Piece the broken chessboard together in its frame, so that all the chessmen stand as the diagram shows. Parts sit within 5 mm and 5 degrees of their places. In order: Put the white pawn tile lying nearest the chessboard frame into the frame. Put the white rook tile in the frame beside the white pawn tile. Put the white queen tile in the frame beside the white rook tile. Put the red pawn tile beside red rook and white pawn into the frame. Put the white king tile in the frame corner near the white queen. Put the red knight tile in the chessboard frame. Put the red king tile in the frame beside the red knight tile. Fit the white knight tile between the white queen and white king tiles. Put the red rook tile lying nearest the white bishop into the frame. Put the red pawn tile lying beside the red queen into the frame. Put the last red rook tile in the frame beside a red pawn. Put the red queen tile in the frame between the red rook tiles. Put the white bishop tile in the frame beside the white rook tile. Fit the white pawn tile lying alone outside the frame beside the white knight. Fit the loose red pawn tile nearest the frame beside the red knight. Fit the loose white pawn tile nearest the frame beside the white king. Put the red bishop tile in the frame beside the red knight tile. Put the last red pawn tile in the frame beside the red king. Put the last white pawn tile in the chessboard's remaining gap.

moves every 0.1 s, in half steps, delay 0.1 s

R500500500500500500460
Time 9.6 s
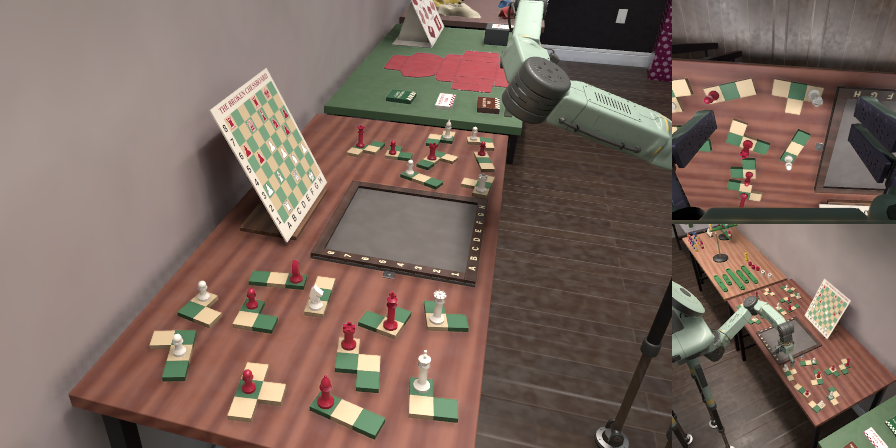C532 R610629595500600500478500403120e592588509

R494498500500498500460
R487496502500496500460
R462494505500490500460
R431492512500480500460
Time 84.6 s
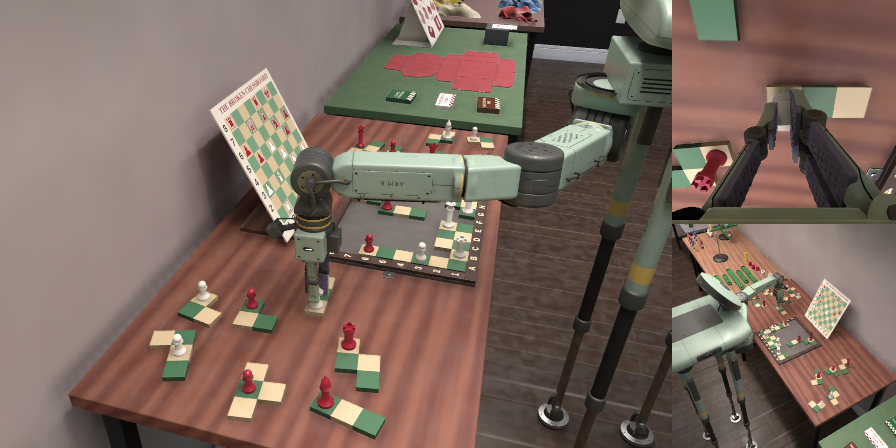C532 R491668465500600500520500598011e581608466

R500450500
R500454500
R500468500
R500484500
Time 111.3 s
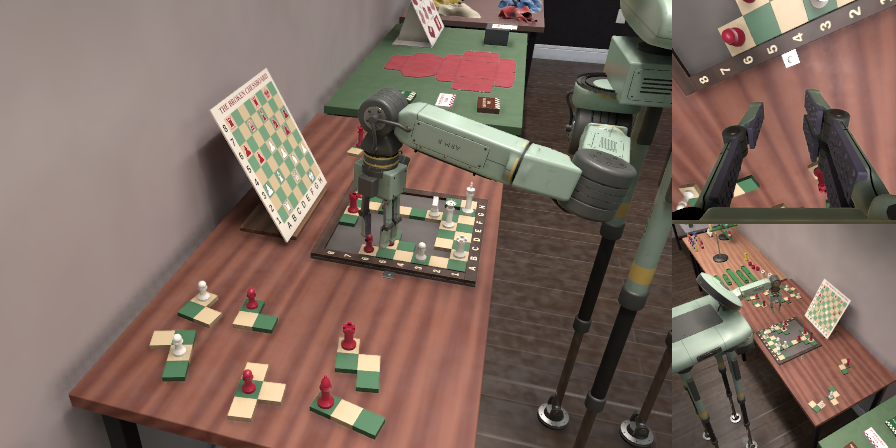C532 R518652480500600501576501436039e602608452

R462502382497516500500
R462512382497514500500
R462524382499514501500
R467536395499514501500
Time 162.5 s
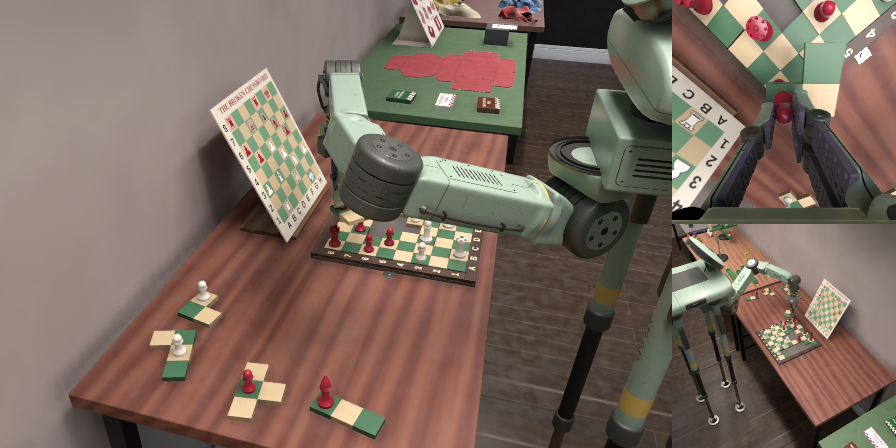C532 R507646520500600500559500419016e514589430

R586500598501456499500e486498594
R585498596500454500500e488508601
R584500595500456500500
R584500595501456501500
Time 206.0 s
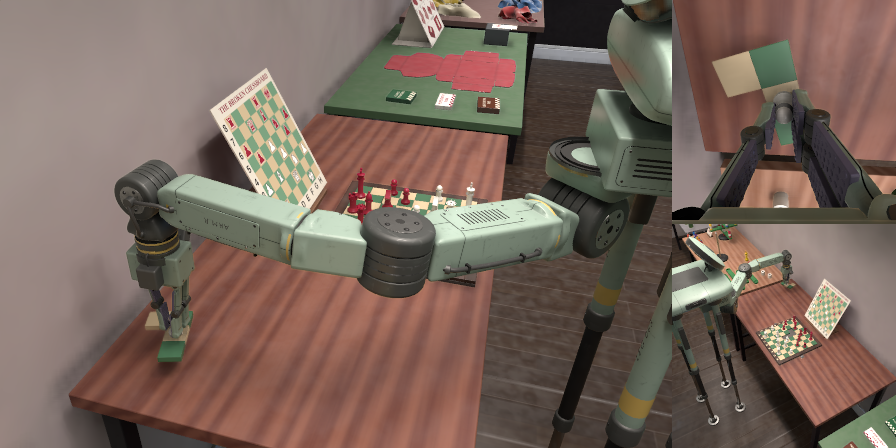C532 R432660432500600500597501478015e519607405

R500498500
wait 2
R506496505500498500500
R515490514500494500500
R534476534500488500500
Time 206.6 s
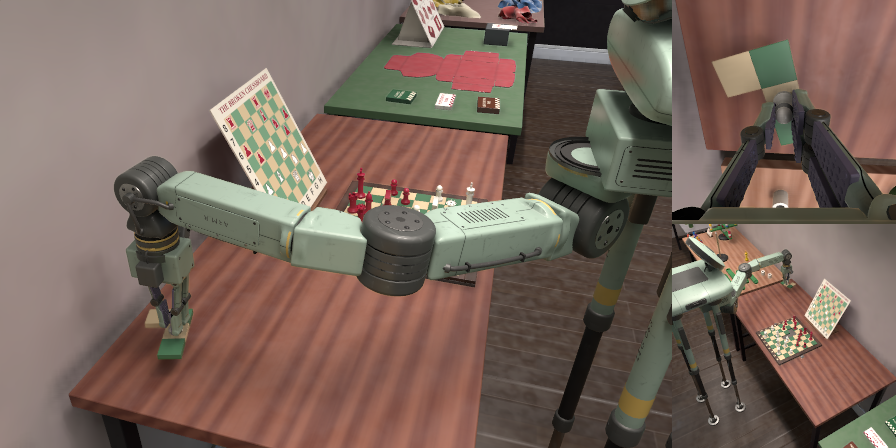C532 R433659433500600500598500479015e519606405

R555464555500482500500
R574452573500474500500e520478472
R587444582501470499500e522472477
R590446588501468499500e517466488
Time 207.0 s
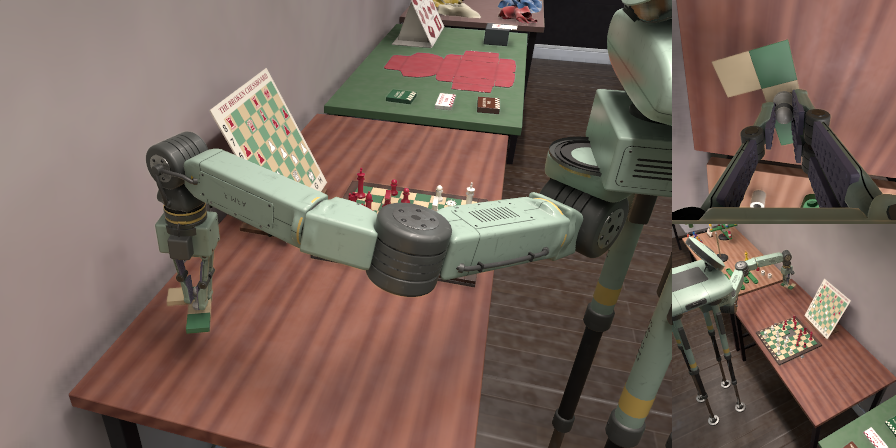C532 R446650446498600500600502494015e524600399

R590454588500468497500
R590468588501468496500
R593482591503468497500
R592492592501468499500
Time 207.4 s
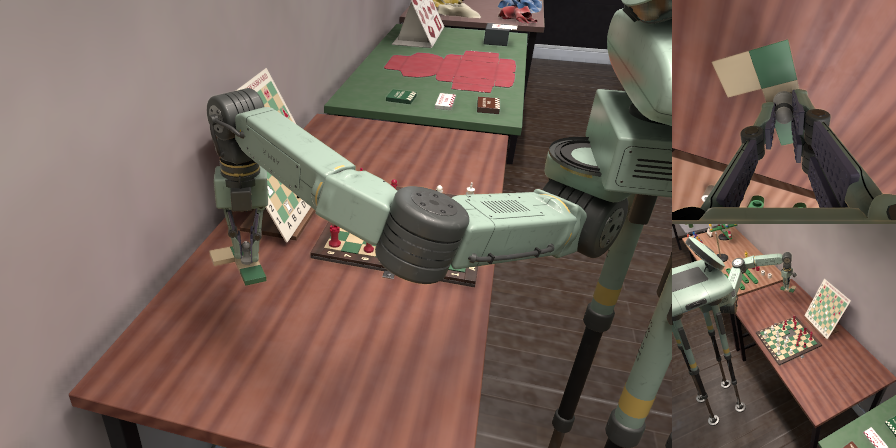C532 R463642462499600500599501515015e526595398

R589496589501468499500
R590498591501468499500
R592500589501470499500
R592500589501468499500
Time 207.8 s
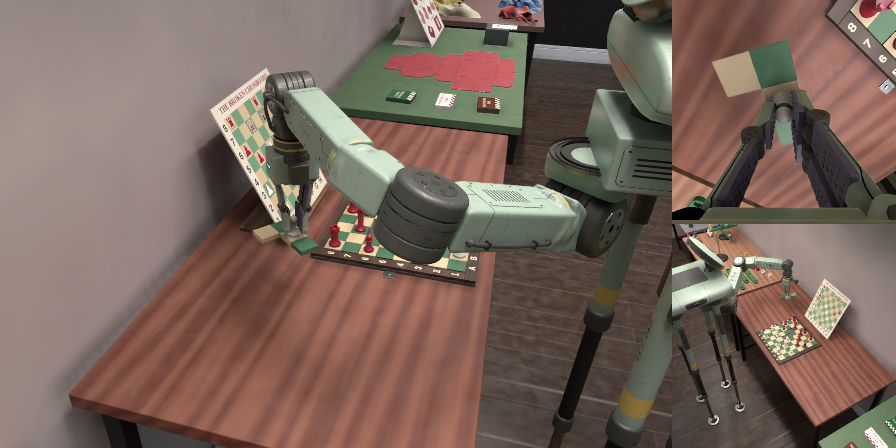C532 R485641484499600500592501540015e524589404

R592500592501468499500e480480550
R592500592501468499500e469502559
R589500589501468499500e469502565
R588500588501468499500e473498573
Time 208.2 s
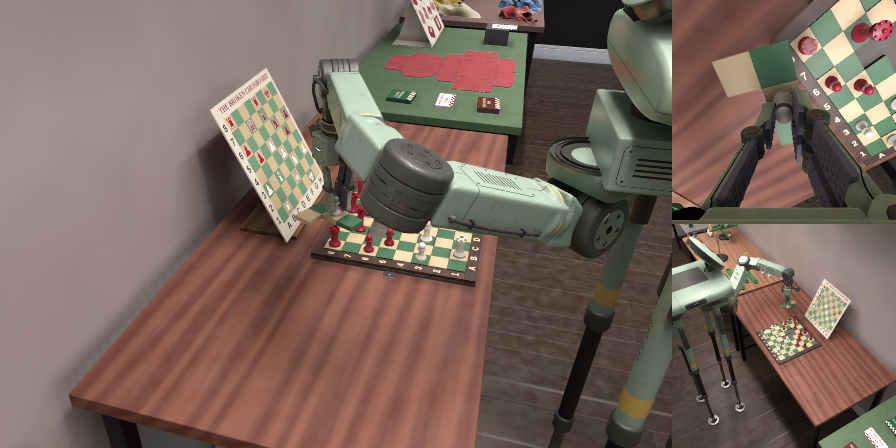C532 R505642504499600500579501561015e519586417

R590498588501470499500e471504583
R590500588501470499500e476500590
R587504585501470499500e476512596
R576518574501472499500e480518588
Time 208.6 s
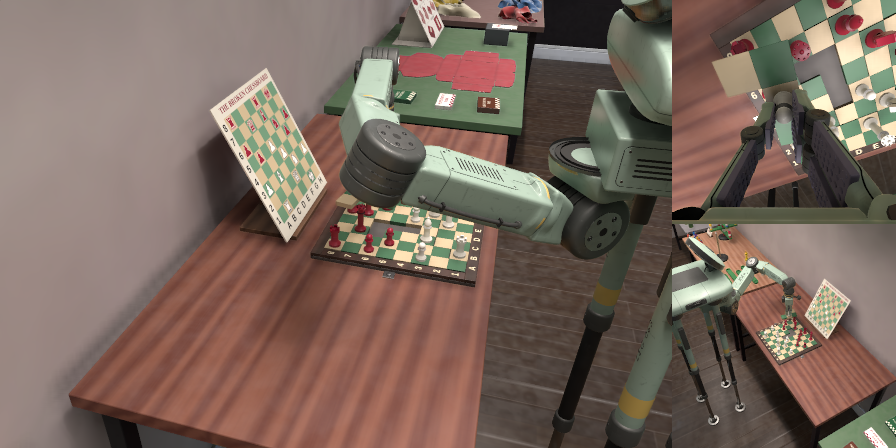C532 R525641523500600500563500577015e513587436

R558538558501478499500e488514568
R534562534500486500500e491518541
R516580518
R503580506503498500500
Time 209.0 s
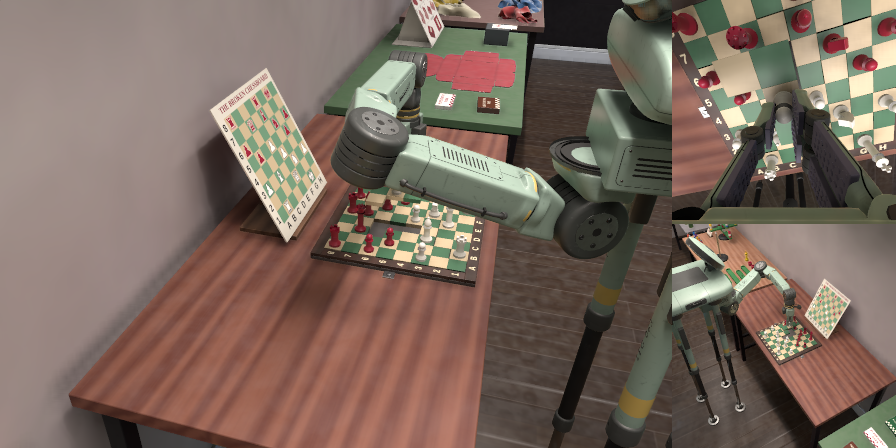C532 R535652534500600499552501585015e511592448

R500570500
R500548497
R500524500
R500508500
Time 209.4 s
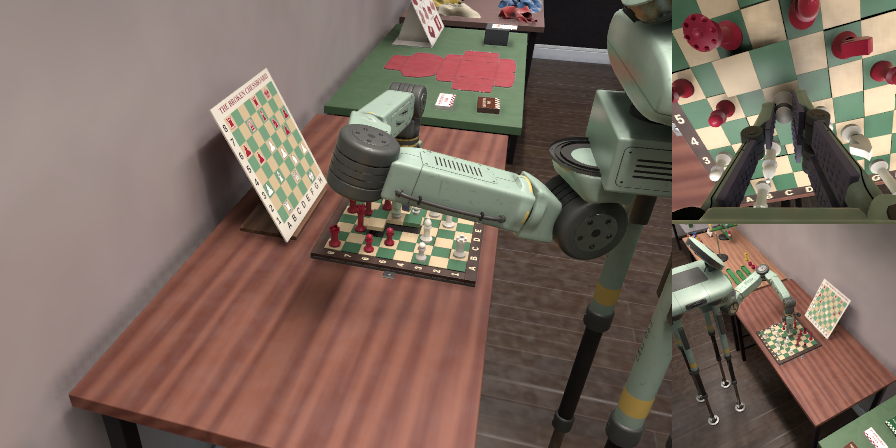C532 R536664534500600500551500586015e510596448

hold
hold
hold
R500504500
R499512499
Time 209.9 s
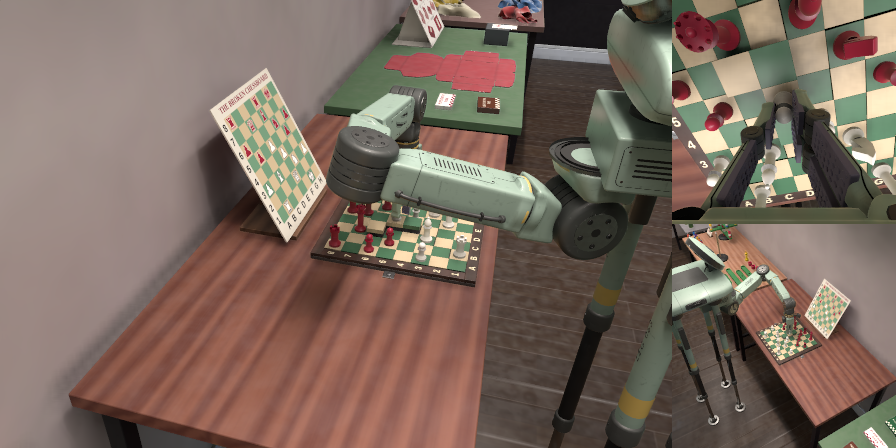C532 R536666534500600500552500586015e510597448

R501518499
R500520500
R500516500500502500500
R500510500
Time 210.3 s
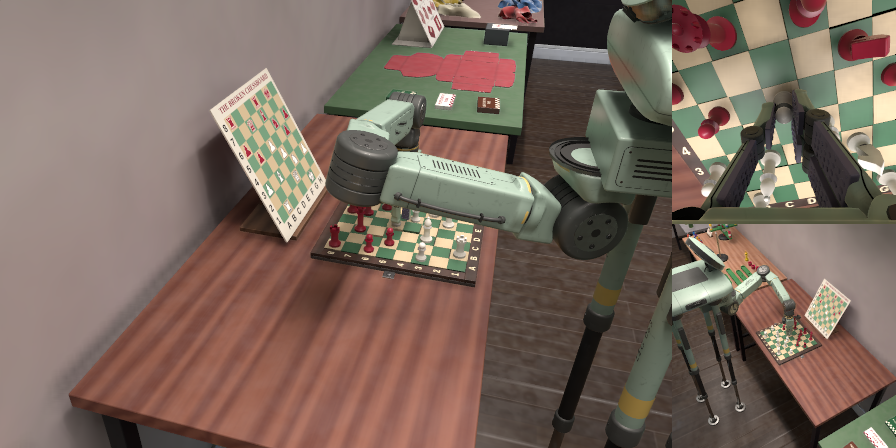C532 R536670534500600500552500585015e509598448

hold
hold
R500502500500500500510
hold
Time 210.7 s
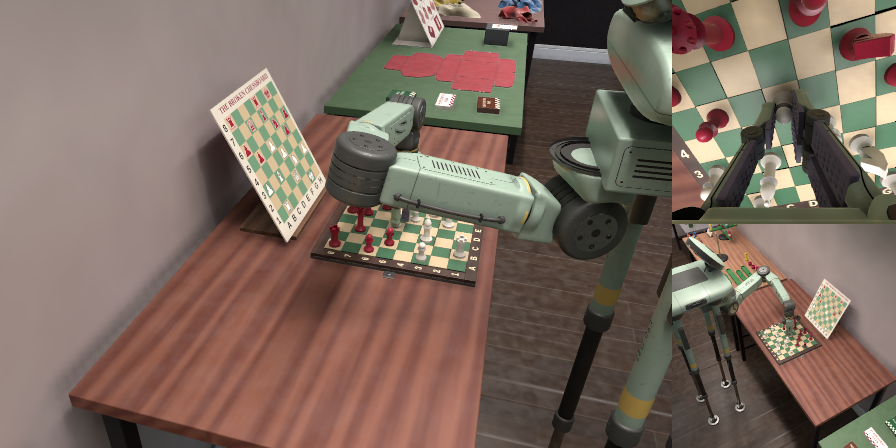C532 R536670534500600500552500585016e509598448

hold
hold
R500498500
R500492500
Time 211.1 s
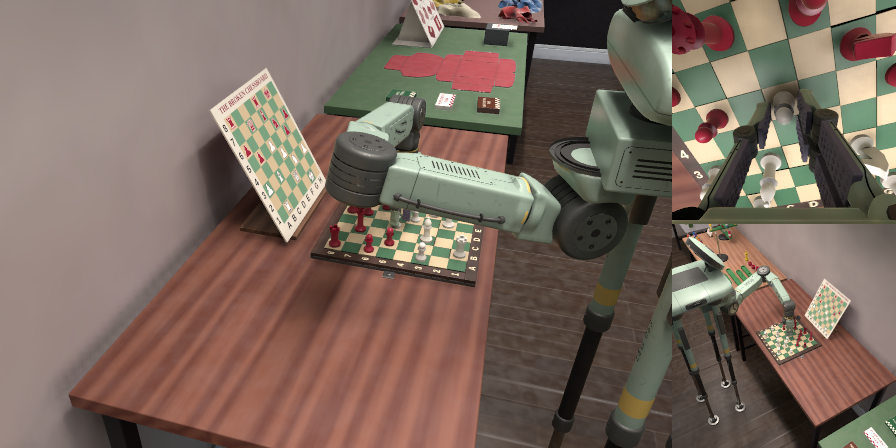C532 R536670534500600500552500585025e509599448

R499484501
R499464501
R500442500
R500422500
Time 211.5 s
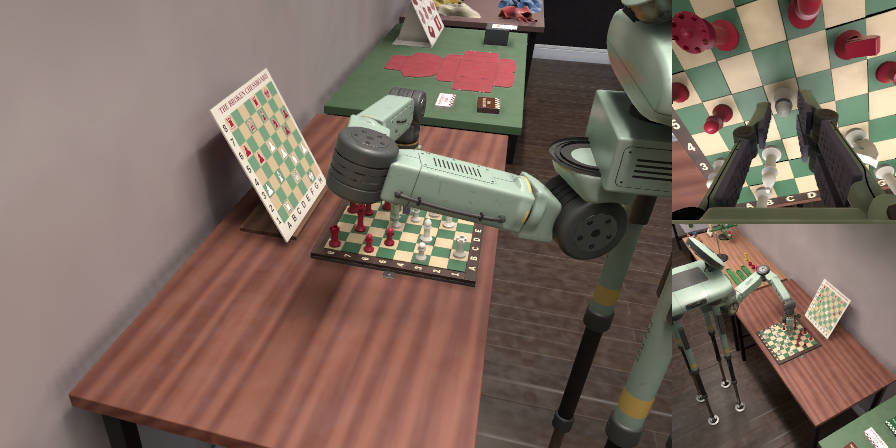C532 R536662534500600500552500585025e510595447

R501414499500500500540
R500408500500500500540
R500406500499500499540e511466500
R500418500499500499537
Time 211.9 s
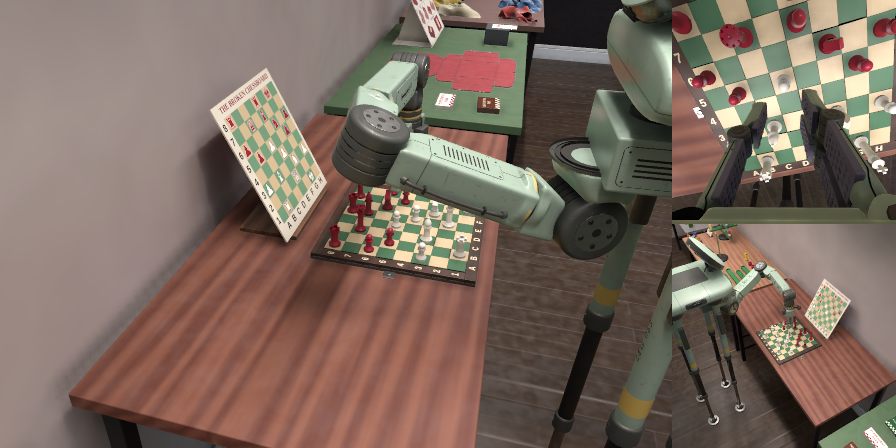C532 R536643534500600500552500585041e513586446

R500434500
R500458500
R500480500
R501492501
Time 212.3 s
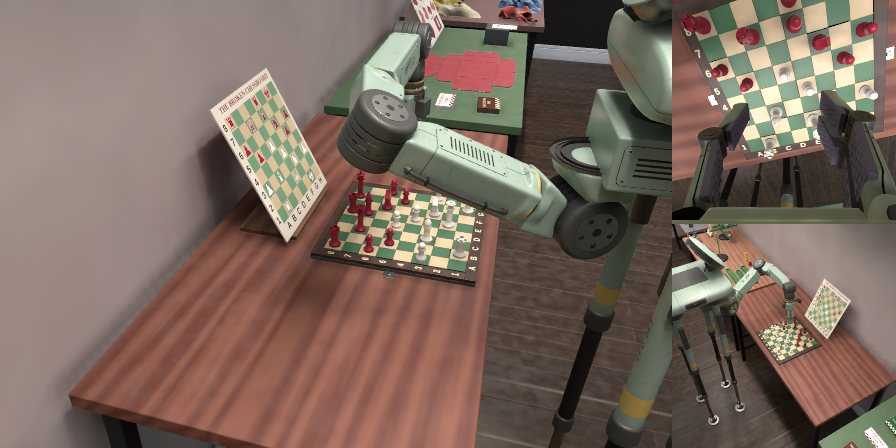C532 R536633534500600500552500585070e514582446

R500498500
hold
hold
hold
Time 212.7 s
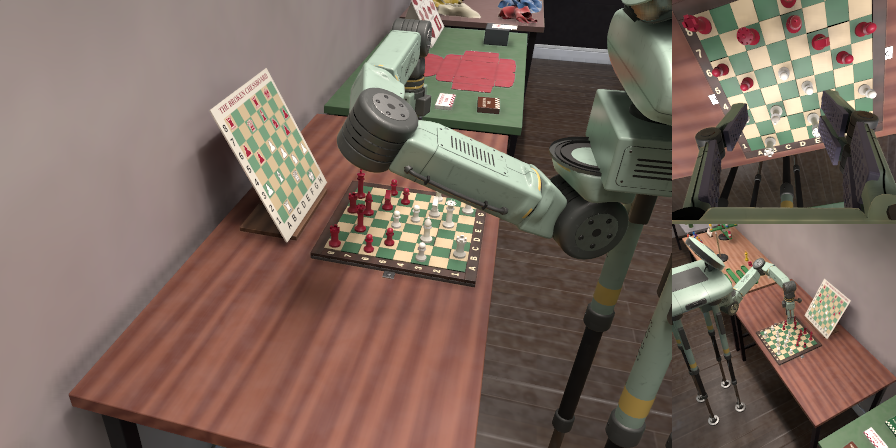C532 R536632534500600500552500585070e514582446

hold
hold
hold
hold
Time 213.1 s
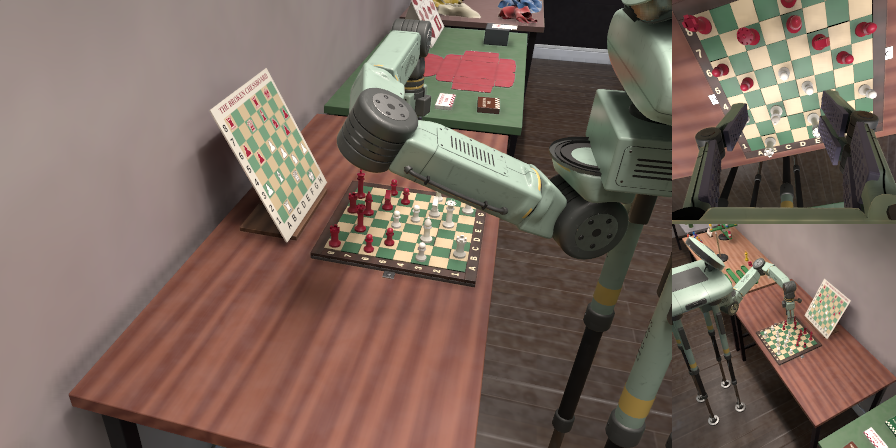C532 R536632534500600500552500585070e514582446

hold
hold
hold
hold
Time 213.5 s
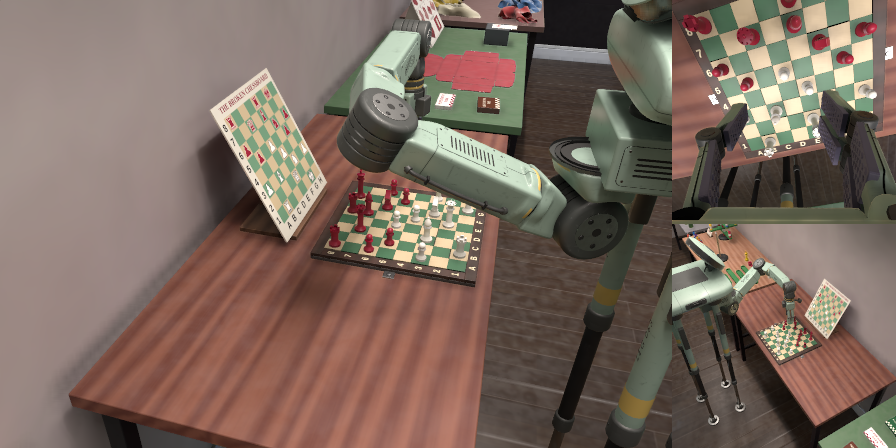C532 R536632534500600500552500585070e514582446

done
